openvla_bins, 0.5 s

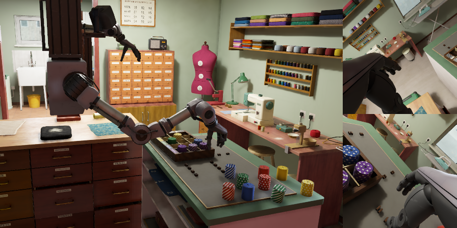R 217 160 1605, -4 97 24, 75 -13 65, 58, tips 15 10 124, 24 84 125, 5 83 125, -11 41 66, -27 38 60. L -269 -356 2098, -3 97 24, -94 5 -33, 96, tips 15 12 123, 26 -105 124, 5 -106 125, -16 -106 122, -40 -102 103. Base. Camera 1545, 3 -97 -24

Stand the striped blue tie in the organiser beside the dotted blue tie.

161 150 44 126 183 141 155 128 128 128 128 128 128 128 128 128 128 128 128 128 128 128 128 128 128 128 128 128 255 128 128 128 128 128 128 128 128 128 128 128 128 128 128 128 128 128 128
